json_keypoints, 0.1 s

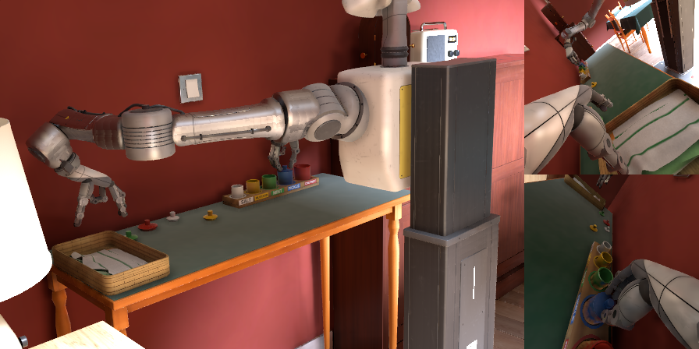R 678 -211 91, 9 -3 -100, 34 94 0, 28, tips 15 28 134, 25 73 135, 7 73 135, -11 43 71. L 538 570 126, 0 0 -100, 0 100 0, 104, tips 9 10 133, 26 -112 135, 7 -113 136, -11 -42 76. Base. Camera -876 1260 596, 73 -64 -24, -67 -74 -4
{"right": {"points": [667.8, -208.1, 210.0, 669.8, -234.0, 90.4, 686.2, -188.5, 90.6], "thumb": [14.9, 28.5, 134.3], "index": [25.4, 73.0, 135.1], "middle": [6.6, 73.0, 135.2], "ring": [-10.6, 43.2, 71.0]}, "left": {"points": [537.4, 570.4, 246.4, 538.1, 632.3, 126.4, 537.7, 508.6, 126.4], "thumb": [8.8, 9.5, 133.2], "index": [25.8, -111.7, 135.1], "middle": [6.5, -112.7, 135.5], "ring": [-10.5, -42.3, 75.7]}, "base": [0.0, 0.0, 0.000]}

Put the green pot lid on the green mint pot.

{"right": {"points": [667.9, -208.2, 209.9, 669.9, -234.0, 90.3, 686.3, -188.5, 90.5], "thumb": [15.1, 28.6, 134.3], "index": [26.1, 73.7, 135.1], "middle": [6.6, 72.9, 135.2], "ring": [-10.6, 43.1, 71.0]}, "left": {"points": [537.3, 570.4, 246.4, 538.0, 632.2, 126.5, 537.6, 508.8, 126.4], "thumb": [8.8, 7.5, 134.2], "index": [25.8, -110.7, 136.1], "middle": [6.5, -110.7, 135.5], "ring": [-10.7, -43.8, 71.1]}, "base": [0.0, 0.2, 0.000]}
